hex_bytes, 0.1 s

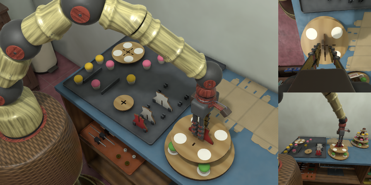R 161 957 676, 0 100 0, 67 0 74, 30. Base. Camera 1899, -5 74 67, 100 7 0

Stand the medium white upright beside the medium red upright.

81E7FF71D800800800C5C800800800
